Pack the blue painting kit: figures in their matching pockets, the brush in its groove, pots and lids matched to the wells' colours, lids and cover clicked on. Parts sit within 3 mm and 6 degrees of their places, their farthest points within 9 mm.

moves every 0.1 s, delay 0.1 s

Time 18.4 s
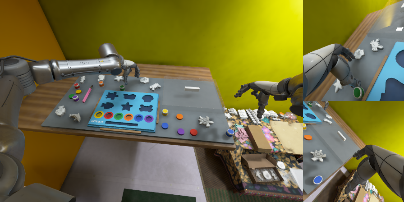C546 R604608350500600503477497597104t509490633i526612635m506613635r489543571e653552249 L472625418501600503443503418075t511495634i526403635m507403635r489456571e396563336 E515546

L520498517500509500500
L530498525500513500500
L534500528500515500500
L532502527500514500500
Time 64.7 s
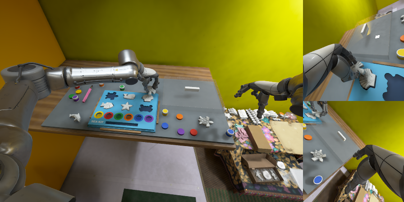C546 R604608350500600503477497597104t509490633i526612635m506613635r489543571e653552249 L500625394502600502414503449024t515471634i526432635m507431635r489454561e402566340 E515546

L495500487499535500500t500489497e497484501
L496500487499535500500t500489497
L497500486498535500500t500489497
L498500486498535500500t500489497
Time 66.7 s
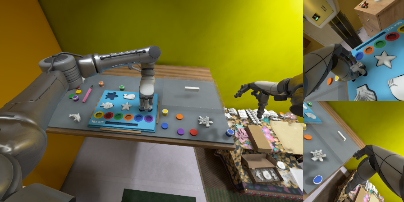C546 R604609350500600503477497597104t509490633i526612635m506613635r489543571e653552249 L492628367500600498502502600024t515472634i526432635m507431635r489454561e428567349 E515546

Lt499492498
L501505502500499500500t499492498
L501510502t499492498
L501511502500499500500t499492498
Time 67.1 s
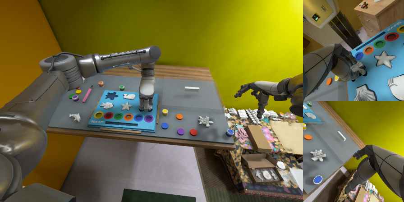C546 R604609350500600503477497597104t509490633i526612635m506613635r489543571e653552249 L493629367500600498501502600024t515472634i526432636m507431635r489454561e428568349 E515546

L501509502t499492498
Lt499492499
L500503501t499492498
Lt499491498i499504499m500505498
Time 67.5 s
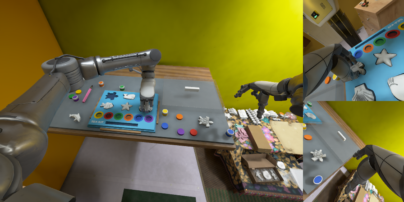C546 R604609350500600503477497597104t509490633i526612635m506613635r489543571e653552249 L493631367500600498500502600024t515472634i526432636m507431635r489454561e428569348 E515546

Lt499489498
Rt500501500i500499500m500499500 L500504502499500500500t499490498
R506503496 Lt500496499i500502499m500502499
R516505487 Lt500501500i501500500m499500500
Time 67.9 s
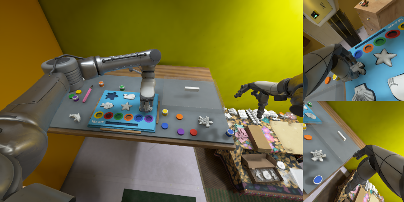C546 R604609350500600503477497597104t509491633i526611635m507612635r489543571e653552248 L493631367500600498500502600024t515471634i525432636m507431635r489454561e428569349 E515546

R525509479 Li500499500m500499500
R532514473 L500503501t500502500i500499500
R531516474 L500502502i500499500m500499500
R525516479 L500499502t499503500i500498500m500498500
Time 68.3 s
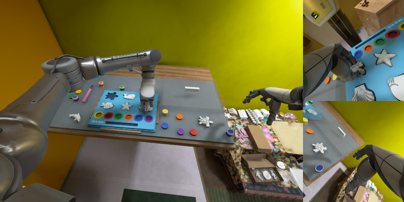C546 R615613340500600503477497597104t509491633i526611635m506612635r489543571e656548235 L493631367500600498500502600027t515473634i526430636m507429636r489454561e428569349 E515546

R515511488 L501492502499498500500t499507500i500494500m500493500r500501502
L503485501500495500500t499509500i500489500m500491500r500502505
R501502501 L511485499500486500500t498510500i500488500m500489500r500501506
L520490497500475500500t498510500i500488500m500489500r500501506e485491498
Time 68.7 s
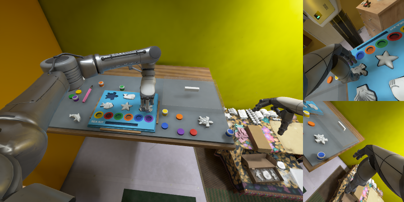C546 R620616335500600503477497597104t509491633i526611635m506612635r489543571e656547231 L494627367500600498494502600043t514480634i526422636m507421636r489455564e427567349 E515546

L525495496500469500500t498510500i500489500m500489500r500501505e483494497
L527498495500466499500t498510500i500489500m500489500r500501504e480496496
L528499495499465499500t499509500i500490500m500490500
L527499495499465499500t499505500
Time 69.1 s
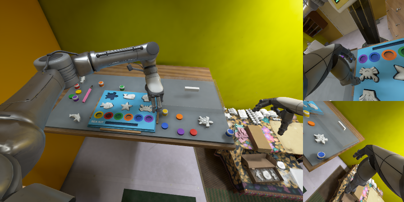C546 R620616335500600503477497597104t509491633i526611635m506612635r489543571e656547231 L505624364500600498451502587069t512493634i526407636m507407636r489456570e423566348 E515546

L527499495500466499500t500501500r500500501
L528500495501466498500
L528501495501465499500
L528501495500465499500e487492497
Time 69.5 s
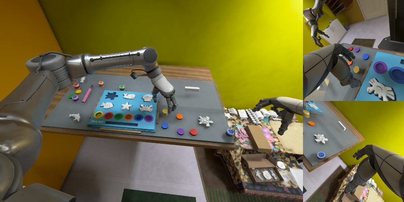C546 R620616335500600503477497597104t509491633i526611635m506612635r489543571e656547231 L517623362501600499415501553076t511495634i526403636m507403636r489456571e418566347 E515546

L527501495500465498500e491493498
L527501494501466498500e495501498
L528501493501466499500e504512499
L529501494501466499500e511523499
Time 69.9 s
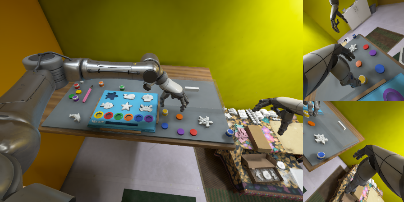C546 R620616335500600503477497597104t509491633i526611635m506612635r489543571e656547231 L528623359501600500400501506076t511495634i526403636m507403636r489456571e419567347 E515546

L529501494501465498500
L529501494501465498500
L529501495501465499500
L529502495501465499500
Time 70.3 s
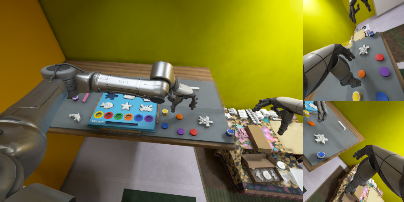C546 R620616335500600503477497597104t509491633i526611635m506612635r489543571e656547231 L541622356502600500410502457076t511495634i526403636m507403636r489456571e431579346 E515546

L528503494501465500500
L528503494501466500500
L529503495501466500500
L529503495501465500500e561510491
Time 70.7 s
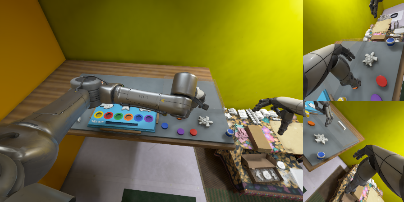C546 R620616335500600503477498597104t509491633i526611635m506612635r489543571e656547231 L552622353502600501441502419076t511495634i526403636m507403636r489456571e452589344 E515546

L528504494501466500500e562507487
L527505494501467501500e560503485
L523506495501472501500e552494488
L519507496501477501500e540488492
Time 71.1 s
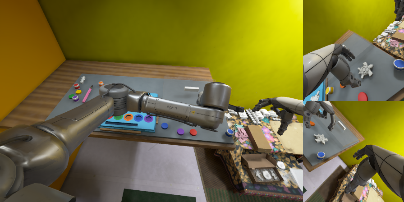C546 R620616335500600503477498597104t509491633i526611635m506612635r489543571e656547232 L564624350501600502486502401076t511495634i526403636m507403636r489456571e475590339 E515546

L511507498501486500500e525490495
L504504500501494500500
hold
hold
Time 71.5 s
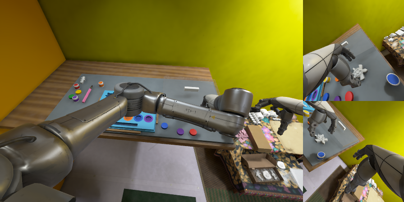C546 R620616335500600503477497597104t509491633i526611635m506612635r489543571e656547232 L567625349500600503503503400076t511495634i526403636m507403636r489456571e481587338 E515546

L499513502i500499500m500501500e499497502
R500501501 L499523501t501496500i500502500m500504500e498494504
L499525501i500503500m500505500e498492504
L499520501t501496500m500505500e500490504
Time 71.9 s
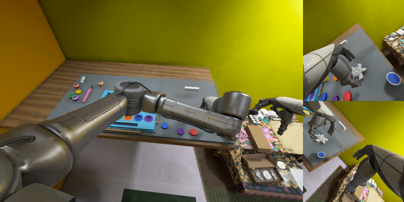C546 R620616335500600503477497597104t509491633i526611635m506612635r489543571e656547231 L567631349500600503503503400073t511493634i526404636m507405636r489456571e480585339 E515546

L499516501t501496500i500503500m500505500e500491503
L499512501t501496500i500503500m500505500e501492503
L500507502t501496500i500503500m500505500e501492503
Lt501496500i500503499m500505499e501492503
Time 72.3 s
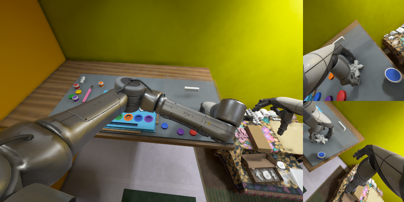C546 R620616335500600503477497597104t509491633i526611635m506612635r489543571e656547232 L567636350500600503503503400064t512490634i526407636m507411636r489456571e481582341 E515546

L500504501499500500500t501495500i500503499m500506499
L500504502i500504500m500505500
Lt501495500i500505500m500504500
Li500505500m500504500
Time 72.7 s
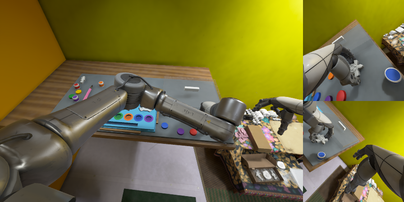C546 R620616335500600503477497597104t509491633i526611635m506612635r489543571e656547232 L567636350500600502503502400058t512489634i526412635m507418635r489456571e481580341 E515546

Li500505500m500505500
Lt500499500i499500500m500505500
Li500499500m500505500
Lm500505500
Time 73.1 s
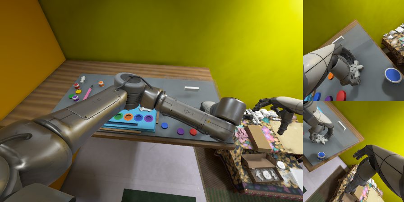C546 R620616335500600503477497597104t509491633i526611635m506612635r489543571e656547232 L567636350500600502503502400054t512489634i526414635m507423635r489456571e481580341 E515546

L499503501t500495500i500502500m500501500
Lt501490500i500504500m500502499r500500498
Lt501485499i499506499m500503498r500500497
L500503501t501486499m499504498r500500497
Lt501486499i499506500m499506499r500500497
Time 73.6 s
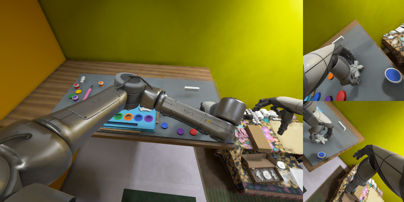C546 R620616335500600503477497597104t509491633i526611635m506612635r489543571e656547232 L567636350500600502503502400052t512488634i526416635m507424635r489456569e481581341 E515546

Lt501486499r500500497
Lt501486499i500506500r500500497
L500501502t501486499m500505498r500500497
L499493502t501486499r500499497
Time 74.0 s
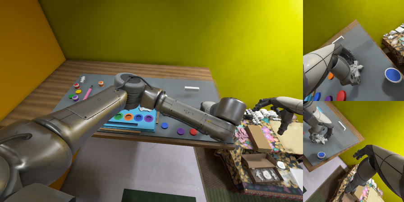C546 R620616335500600503477497597104t509491633i526611635m506612635r489543571e656547232 L567636350500600502503502400052t512488634i526416636m506425636r489456565e481580341 E515546

L495484503t501486499r500499497e499480507
L483478507t500486499r500499497e487469514
L469477512500499500500t500486499r500499498e474474516
L457481516500498500500t500486499r500499498e462485515
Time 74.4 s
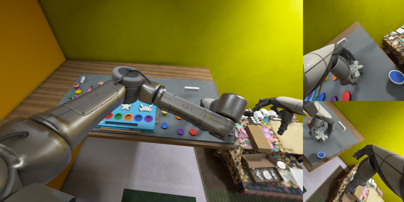C546 R620616335500600503477497597104t509491633i526611635m506612635r489543571e655547232 L562629351500600503503503400052t512488634i526416636m506424635r489455562e474572346 E515546

L450486519500498500500t500487499r500498499e454488514
L448491520499498500500t500487499e451491511
L447495520499497501500t500487499e449492508
L447497520t500487499e449491505
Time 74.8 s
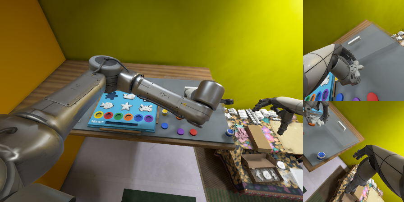C546 R620616335500600503477497597104t509491633i526611635m506612635r489543571e656547231 L542623358501600503506503400052t512487634i526416636m507424635r489453560e454569350 E515546

L447498520500498501500t500487499e448490502
L447499520500498500500t500487499e447492498
L447500520499497500500t500487499e447492495
L447501520t500487499e448491492
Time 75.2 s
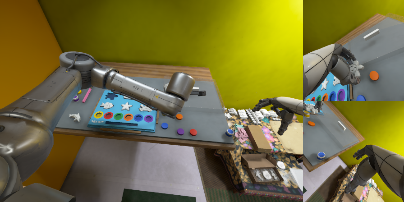C546 R620616335500600503477497597104t509491633i526611635m506612635r489543571e656547231 L520622366500600503509503400052t512487634i526416636m506424635r489453560e431566350 E515546

L447503520500498501500t500487499e447491489
L447503520500497501500t500487499e448490486
L447503520t500487499
L447504520500498500500t500487499
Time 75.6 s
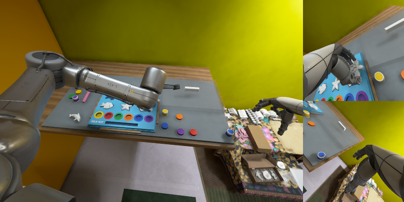C546 R620616335500600503477497597104t509491633i526611635m506612635r489543571e656547231 L498622374500600503513503401052t512487634i526416636m507424635r489453560e411563344 E515546

L447505520500497500500t500487499
L447505520t499487499
L447506520500498500500t499487499
L448507520500497500500t499487499i499506499
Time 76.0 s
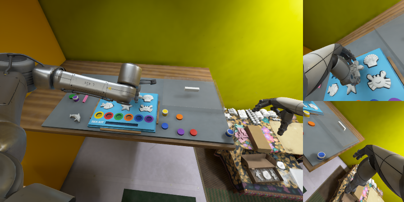C546 R620616335500600503477497597104t509491633i526611635m506612635r489543571e656547231 L476623382500600503515503401052t512487634i526416636m507424635r489453560e393560335 E515546

L449508519t499487499
L451509518500498501500t499487499e469487475
L456510517500498501500t499487499e474485478
Re500493492 L466510514t499487499
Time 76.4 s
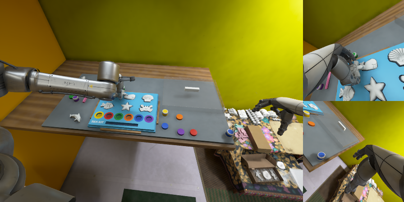C546 R620616335500600503477497597104t509491633i526611635m506612635r489543571e656547231 L455626389499600502519502402052t512488634i526416635m506424635r489453560e382556326 E515546

L477510510500499500500t499487499
L488506505t499487499
L496504502t499487499
Lt499487499
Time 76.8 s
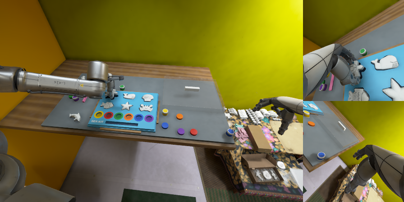C546 R620615335500600503477497597104t509491633i526611635m506612635r489543571e656546231 L446628392499600502520502402052t512488634i526416635m506424635r489453560e379554324 E515546

Lt499487499
L500503501t499487499
L500507502500501500500t499487499
L500510502t499487499
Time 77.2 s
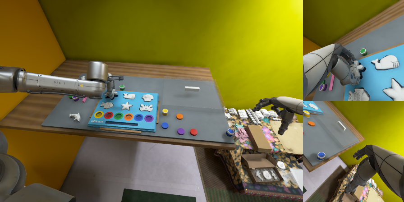C546 R620615335500600503477497597104t509491633i526611635m506612635r489543571e656546231 L446628393499600502520503402052t512488634i526416635m506424635r489453560e379555324 E515546

L501510502500501500500t498487499
L500507501t498487499
L500504501t498487499
Lt498487499
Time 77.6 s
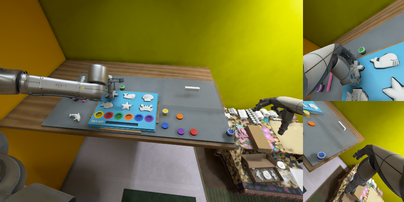C546 R620615335500600503477497597104t509491633i526611635m506612635r489543571e656546231 L446631393499600502518503402051t512487634i526416635m506424635r489453560e379556324 E515546

Lt498487499
Lt498487499m501505499
R499502502500499500500t500501501i500499501m500498500 Lt498490499i500505499m500504499
R488502501499497500500 Lt499497500i500502500m500501500
R476502500497494500500 L500504501t500501500i500499500m499500500
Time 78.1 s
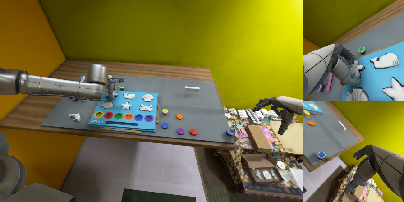C546 R620616335500600502476498597104t509491633i526611635m506611635r489543571e656546232 L446631393499600502519502402052t512487634i526415635m507424635r489453560e379556324 E515546

R464505499498491500500 L500503501500500499500m500499500
R457508498499489500500 Lt500501500i500499500
R461510498500490500500 L500501501t500502500m500499499
R470510499500493500500 L500498501500501499500t499504500i500497500m500497499
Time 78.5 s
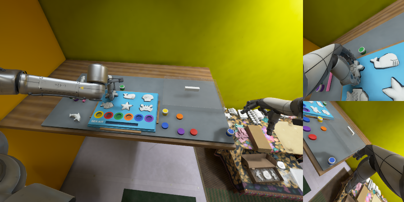C546 R604617334500600500464500593102t509492634i526610636m506610635r489543571e656551238 L446631393500600502519502402055t512488634i526413635m507422636r489453560e379556324 E515546

R483508500500496500500 L498490502500504499500t499507500i500494500m500491500r500501503
L495485502500508499500i500493500m500487500r500503506
L490487502500518499500t500502500m500488500r500503507
L484493503499528499500t500498500r500502507
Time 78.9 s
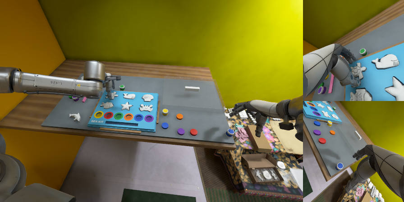C546 R598619333500600500459500591102t509492634i526610636m506610635r489543571e655553240 L445626393502600502510502400070t511495634i526407635m507411635r489455565e375551320 E515546

L481497503499533499500
L480498504499535499500t500497500r500500503
L481498504499534499500
L482498504499533499500r500500501e497468491
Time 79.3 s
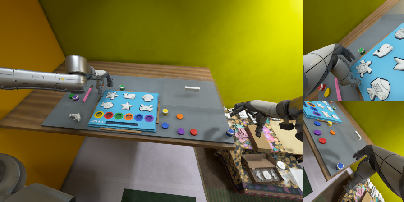C546 R598619333500600500459500591102t509492634i526610636m506610635r489543571e656553240 L438624394503600499462500407070t512492634i526406635m507407635r489456570e370543313 E515546

R501502501 L482498505499530499500e500469494
L483498505500526499500
L485500503499525500500e498498497
L484499504498529500500e498509499
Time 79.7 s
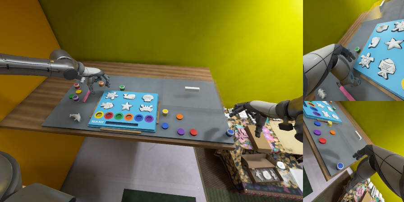C546 R598620333500600500459500591102t509492634i526610636m506610635r489543571e655553240 L430624395503600498428501430069t512492634i526406635m507407635r489457571e372537314 E515546

L483500503498534500500
L483500503498536500500
L484500503498534500500
L486502502498528500500
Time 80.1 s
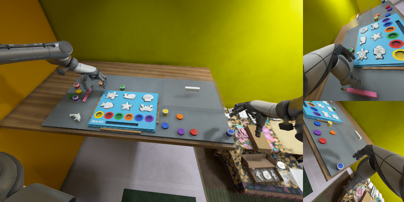C546 R598620333500600500459500591102t509492634i526610636m506610635r489543571e656553240 L423623396502600496404500471069t512492634i526406635m507407635r489457571e376545320 E515546

L489504502498522501500
L494504501499513501500
L498503501
hold
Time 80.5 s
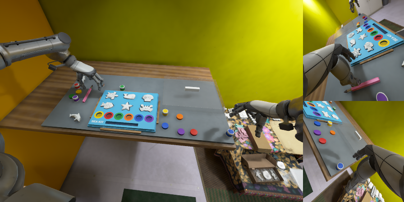C546 R598620333500600500459500591102t509492634i526610636m506610635r489543571e656553240 L419623396501600495400501497069t512492634i526406635m507407635r489457571e379549323 E515546

hold
hold
hold
R502502501
R502502501
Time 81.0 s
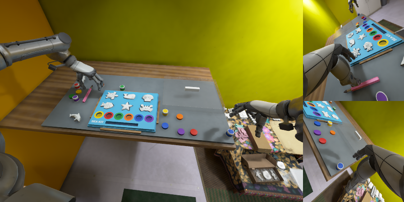C546 R598620333500600500459500591102t509492634i526610636m506610635r489543571e656553240 L419623396500600494400500497069t512492634i526406635m507407635r489457571e379549324 E515546

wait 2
Lt500501500i499499500m500501500
Lt499504501i497495501m499512498
R501502501 Lt498511501i494488501m499536479
Lt498515499i493485499m499542458
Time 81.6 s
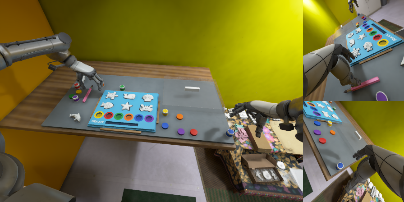C546 R598620333500600500459500591102t509492634i526610636m506610635r489543571e656553240 L419623396500600494400500497070t511497635i523399637m506423630r489457571e379549324 E515546

Lt498513498i493488498m500530455
Li498494498
Li498498499
Lm501501493
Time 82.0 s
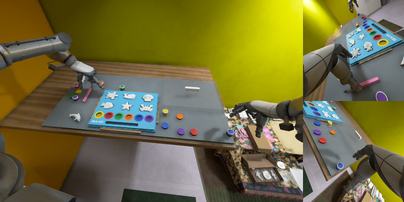C546 R598620333500600500459500591102t509492634i526610636m506610635r489543571e656553240 L419623396500600494400500497072t509510633i517391635m506453585r489457571e379549324 E515546

hold
Ri499500500m500499500
Ri497501500m499484499 Lm500500499
Rt500499499i494501499m499458485
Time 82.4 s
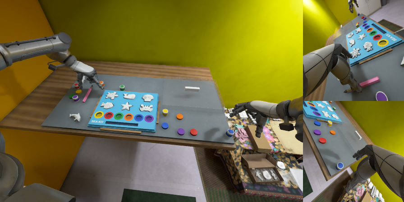C546 R598620333500600500459500591100t509492634i525611635m506606635r489543571e656553240 L419623396500600494400500497071t509510633i516391635m507453580r489457571e379549324 E515546

Rt500498499i493501499m500444461
Ri494503498m501457449
Rt500498500
hold
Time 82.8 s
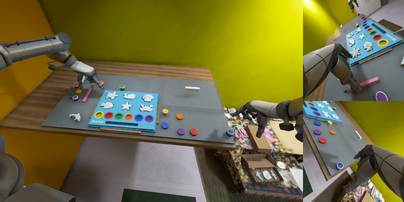C546 R598620333500600500459500591072t509490633i517608636m507548585r489543571e656553240 L419623396500600494400500497072t509510633i516391635m507453580r489457571e379549324 E515546

Rm500499495
Ri500504499
R499503501t501506501i500499500 L499502502t501494501i500502500
R496505501t501509501i499495500 L496503502t502491501i500505500
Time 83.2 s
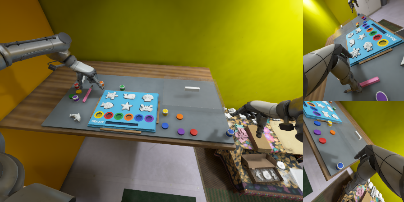C546 R598620333500600500459500591071t509491633i517610635m507547580r489543571e656553240 L419623396500600494400500497070t509508633i516392636m507453580r489457571e379549324 E515546

R494507501t502511500i500491500 L492505502t502489501i500508500
R492509500t502510500i500490500 L491506502t502489500i500505499
R491510500t502510498i500490498 L490508503t502490498
R490512500t502510495i500490495 L488509503t502490495i500504499
